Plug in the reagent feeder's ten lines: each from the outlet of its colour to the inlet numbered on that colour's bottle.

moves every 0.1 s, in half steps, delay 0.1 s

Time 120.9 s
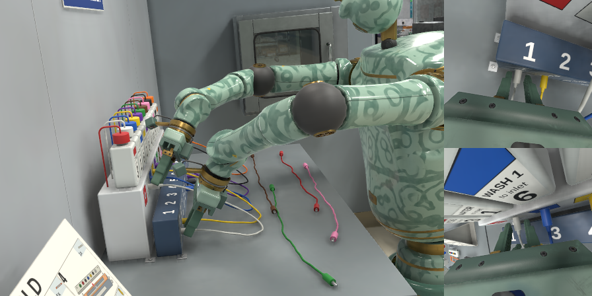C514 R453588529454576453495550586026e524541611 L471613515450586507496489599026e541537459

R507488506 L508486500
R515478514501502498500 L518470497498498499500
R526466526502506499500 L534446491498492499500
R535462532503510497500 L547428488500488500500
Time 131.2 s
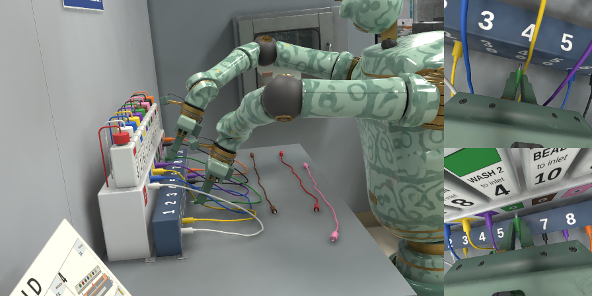C514 R455589589450586490496509600012e531523645 L475613560450587498495500600012e530537500

R500498500
hold
L502498501
hold
hold
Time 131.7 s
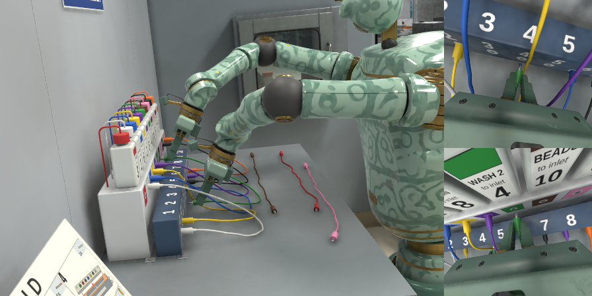C514 R455589589450586490496509600012e531523644 L475613560450587497495500600012e530538500

R499500498500496500500 L494498498501502498500
R493500494 L488496499
R489500495 L486498498
R488498499 L488498499
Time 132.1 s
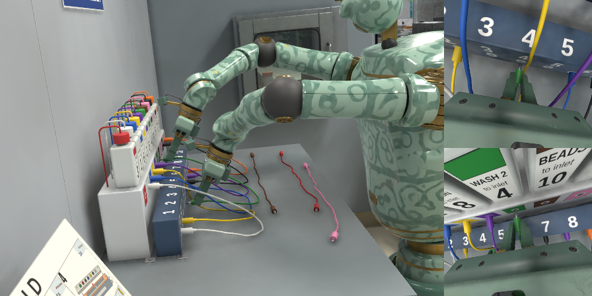C514 R454589588451586489494509599012e531524644 L473613560451587498496500600012e530538500

R490498499 L490498499
R492498500 L490498499
hold
R496500499
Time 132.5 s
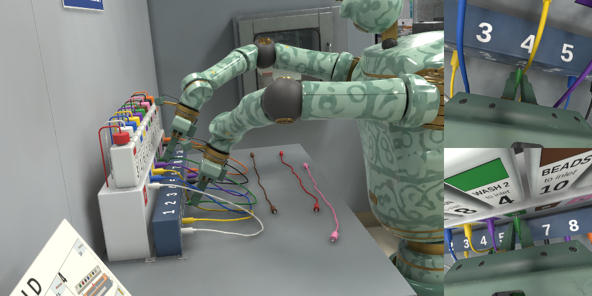C514 R452589588451586489494509599012e530524642 L471613559452588498496500600012e530539501

hold
hold
R494500498499498502500 L492498500
R488500499 L486498498499500504500
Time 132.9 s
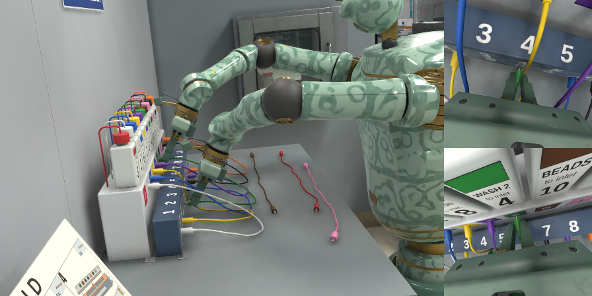C514 R452589588451586490494509599012e530524642 L471613559452588498496500600012e530539501

R484500498499500504500 L482498499
R482500497 L480498499500502506500
R478500498501500504500 L478498498
R478500498500498506500 L478498498500500506500
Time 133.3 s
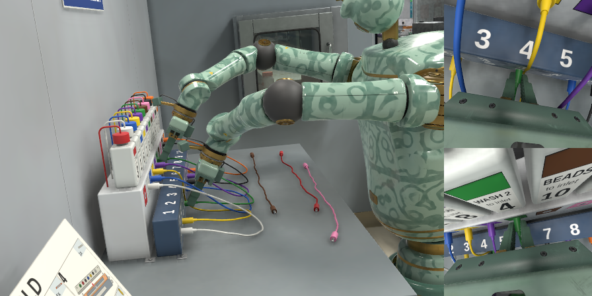C514 R450589588450586489494509599012e529525641 L469613559450587498496500600012e530540502

L478498498
R478500498498500506500
hold
hold
R486500498499500504500 L488498499501500504500
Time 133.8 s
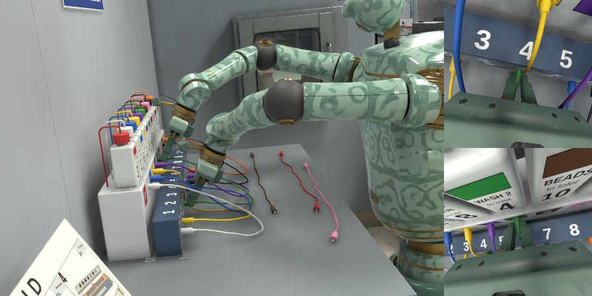C514 R450589588450586489493508599012e529526640 L469613559451587497496501600012e530540502

R494500498499500502500 L494498498501500502500
R501500498 L500496500502500501500
R502500499500500500500 L502496501500500500500
R502498499 L502496501500500500500
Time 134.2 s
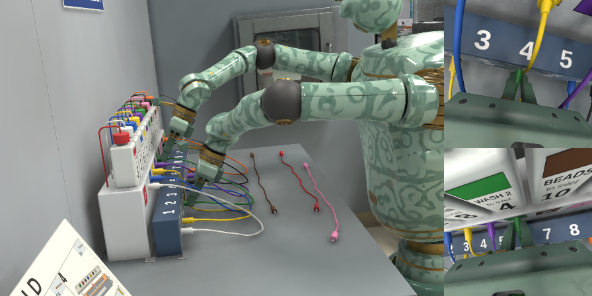C514 R450589588450586490493508599012e529525641 L469613559451587498496500600012e530540502

R502500499498500499514 L502496501500500500514
hold
L502498499
hold
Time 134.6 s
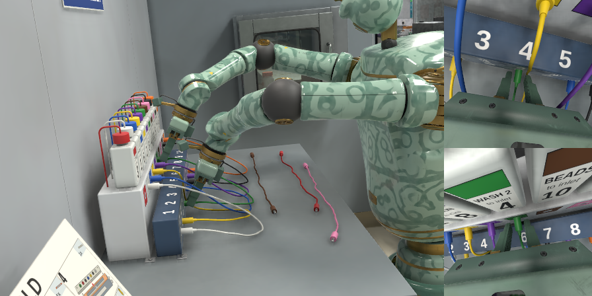C514 R450589588450586489493509599026e529525642 L469613559451587498496500600026e530539502

R502496501 L502498499
R510486503 L508486500
R517474507500502500500 L517468498500498500500
R529462514502506501500 L535442495500492500500
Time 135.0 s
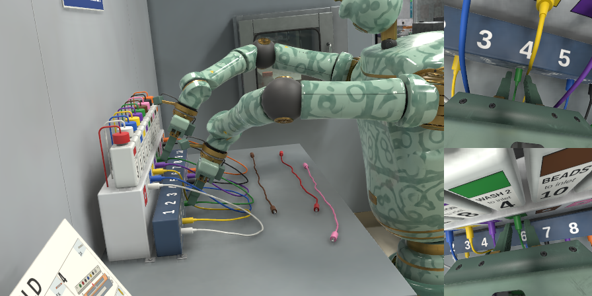C514 R451587589450586489494509599026e530524642 L470611559451587498496500600026e530538501

R538456521502512499500 L548420490500488500500
R542460530501516498500 L558410485500482500500
R541472538501522498500 L564410480500476500500
R541484553502528499500 L568424479500468500500
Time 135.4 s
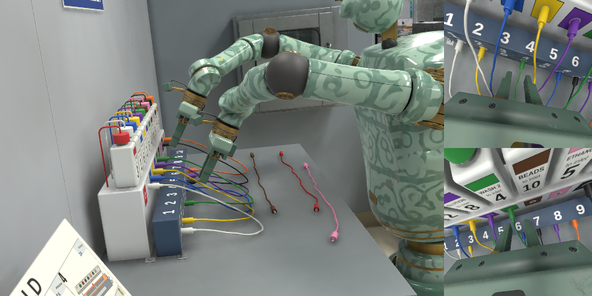C514 R459579594450586494503508600026e534517647 L480594557451587493485500599026e532526497

R542490566502532499500 L569440482498462499500
R540494575501534498500 L568460486498460499500e514466510
R538498581501536498500 L565474489499460498500e510476515
R536502580503536497500 L563486490501460498500
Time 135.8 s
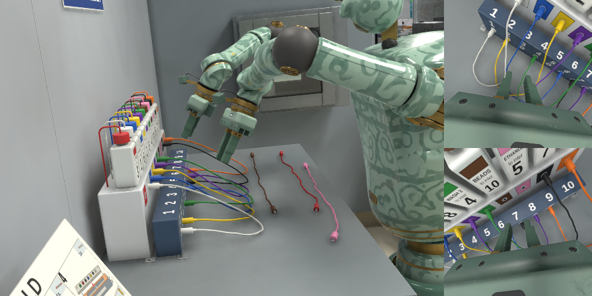C514 R468577608451587507527508596026e541513655 L494583553455587480459500591026e537514497

R536504580503534497500e524506540 L562492492500460500500
R535504582502534499500e527512545 L562496492498462499500
R535506584502534499500e527516545 L559498496498462499500
R535504582502536499500e528518543 L559500496500460500500
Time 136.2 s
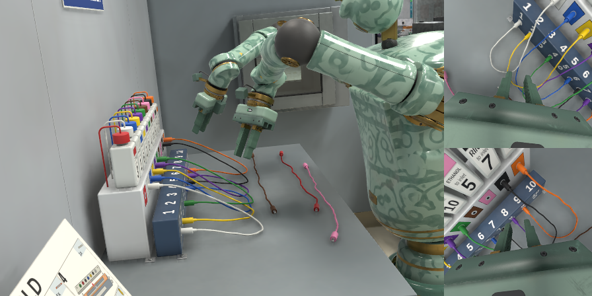C514 R475578626455587520550506586026e547513664 L507581551462587468435500576026e538510500

R536504580502536499500e525516536 L559500496500460500500
R534506580503534497500e525520536 L557502495501462498500
R533504577503534497500e526520534 L555500494501462498500
R533506575502536499500 L555502496498460499500
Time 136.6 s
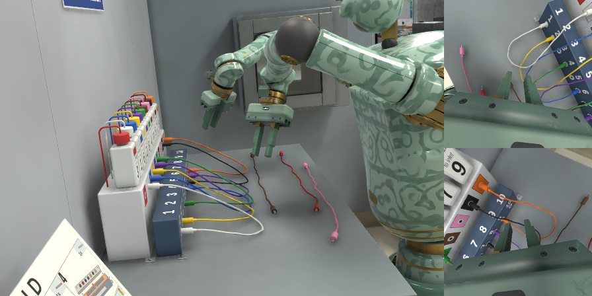C514 R483580643464587532571504570026e553517673 L520582550473587459416500554026e539510504

R534504574502536499500 L555502496498460499500
R532504571502534499500e524522527 L553500496500462500500
R531504569502534499500 L553500496500462500500
R531504569502534499500 L551502497501462498500
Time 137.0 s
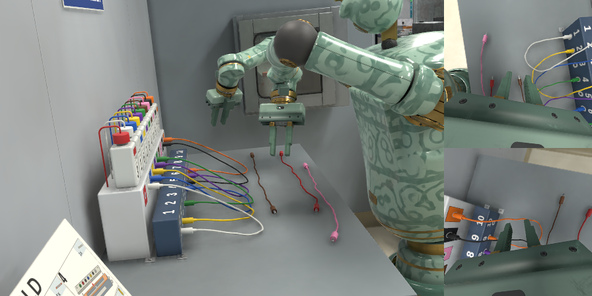C514 R490581658474587541587503550026e559521680 L531582549486587452404500528026e538511506

R530502566502534499500 L548500499501462498500
R530502558503534497500 L546498498500464500500
R526502549502532499500 L540498498500466500500
R518500534502524499500e506512508 L528498497500474500500
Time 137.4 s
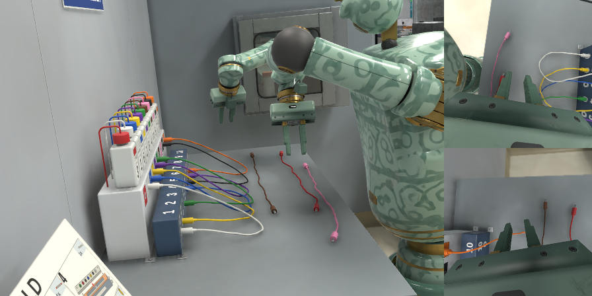C514 R496582672486587547596501526026e564523684 L541582549500587450400500500026e537514507

R511498520502514499500 L517498498498484499500
hold
L504500501500498500500
hold
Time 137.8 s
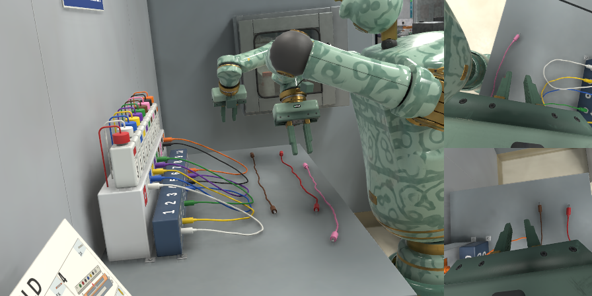C514 R498582676491587549598500518026e565525685 L544582549505586450401500489026e536516506

hold
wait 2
B499502496
B496508482
B493517464
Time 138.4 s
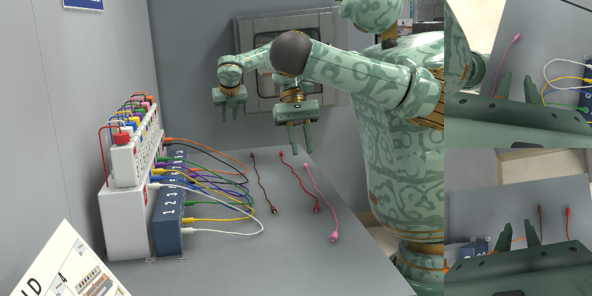C514 R499582676492587549599500517026e565525685 L544582549505586450400500490026e536516506

B491524449
L503498497 B489529440
B488530438
B489527442
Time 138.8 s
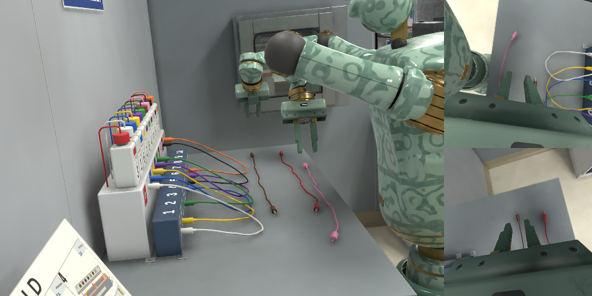C514 R523582684499587550600500501026e587525683 L548582552497586450400500506026e534516510

B492521454
B495514471
hold
hold
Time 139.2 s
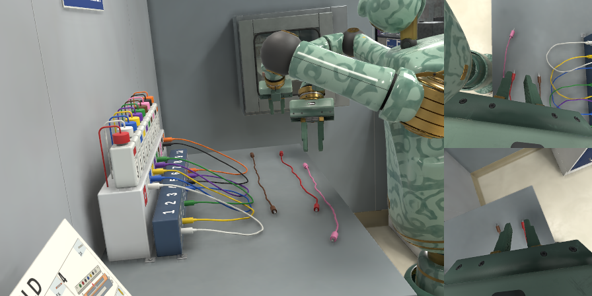C514 R542582688505587550599500490026e608525678 L551582553491587451402500518026e532516515

hold
hold
hold
hold
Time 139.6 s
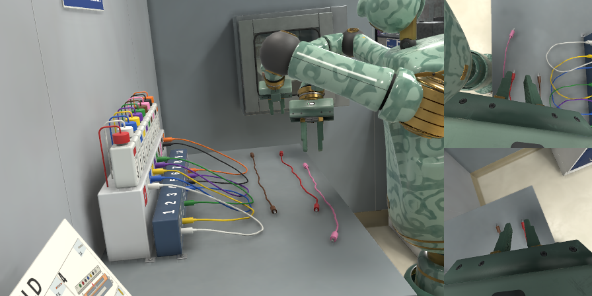C514 R542582688505587550599500490026e608525678 L551582553491586451402500518026e531516515

hold
R502514499 L502514501
R502532499 L502534499
R502562499 L502562499
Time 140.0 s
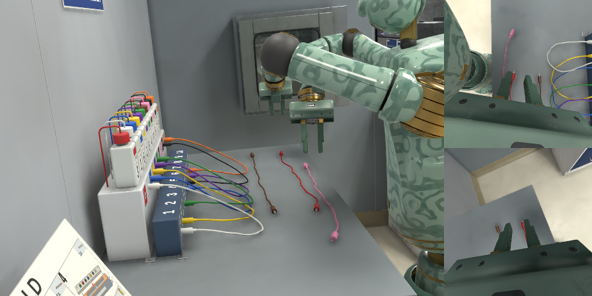C514 R542584688505587550599500490026e608525678 L551584553491587451402500518026e531517515

R504584499 L502582499
R504586499 L502586499
R502576499 L502578499
R503558497499502502500 L502560499
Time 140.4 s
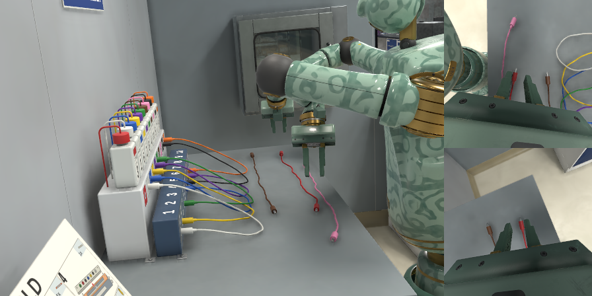C514 R543601688506586550599500490026e607532679 L552601553491586450402500518026e529528518

R501542498 L502542501
R501524498 L502524501
R502512499 L500512500
hold
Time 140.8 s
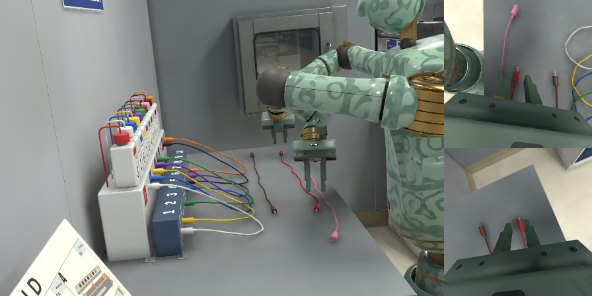C514 R543609688506587550599500489026e604536680 L552609553491586450402500518026e528535519

hold
hold
hold
R501510498500498500500 L502510499
R501522496 L503520497
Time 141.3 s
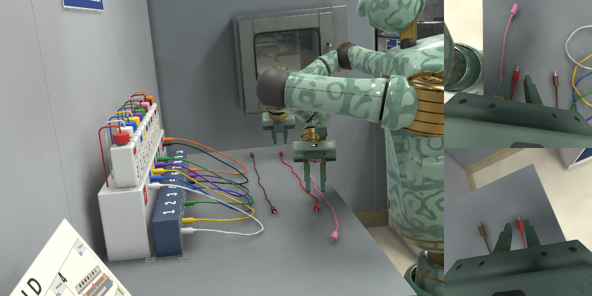C514 R543609688505587550599500489026e605536680 L552610553491586451402500518026e528535519

R503534497501498498500 L502532499501502498500
R501538498 L501538498e496534499
R501534498 L501536498
R501526498 L501528498
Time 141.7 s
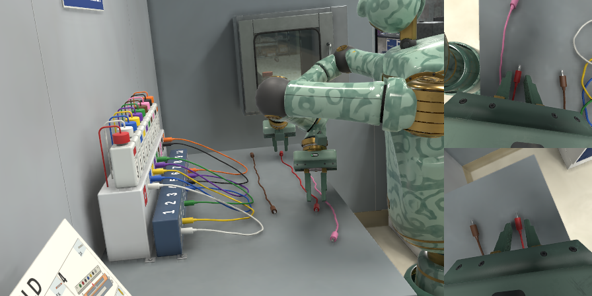C514 R543617687506586550599499490026e603538679 L552617553491587451402501518026e527540520

R502516499 L502518501
R500510500 L502510501
R500506500
L500502500
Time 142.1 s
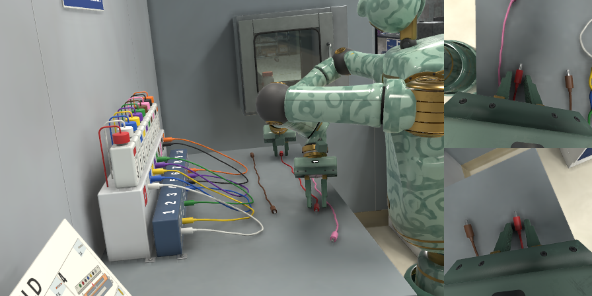C514 R543621687506586550599500490026e601540679 L552621553491587451402500519026e528543520

L500502500
hold
hold
R500502500500500500474 L500502500500500500474
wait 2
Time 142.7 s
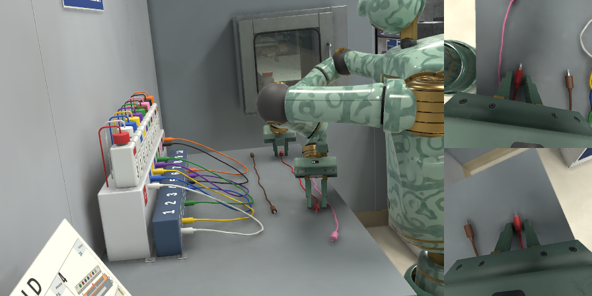C514 R543621687505586550599500490013e601540679 L552621553491587451402500518026e528544521

R502502501
R502494499498498499500 L502494499
R501480498498496499500 L501480498502502501500
R496454491499490502500 L497454497502508501500
